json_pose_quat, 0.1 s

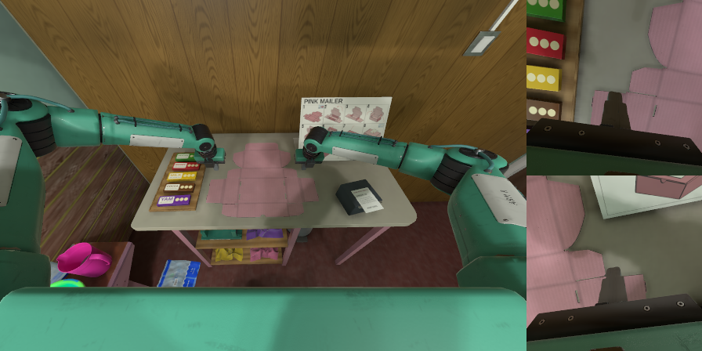R 681 -186 909, 25 1 -97, 2 -100 0, 0. L 660 209 931, 24 1 -97, 1 -100 -1, 0. Base. Head 0 50. Camera 134 0 1506, 64 0 -77, 0 -100 0
{"right": {"position": [0.681, -0.186, 0.909], "rotation": [0.002, -0.992, -0.010, -0.128], "gripper": 0.000}, "left": {"position": [0.660, 0.209, 0.931], "rotation": [0.004, -0.993, -0.003, -0.121], "gripper": 0.000}, "base": [0.000, 0.000, 0.000], "head": [0.001, 0.871]}

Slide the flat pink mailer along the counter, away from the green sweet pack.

{"right": {"position": [0.681, -0.187, 0.909]}, "left": {"position": [0.681, 0.191, 0.910], "rotation": [0.004, -0.991, -0.003, -0.134]}}
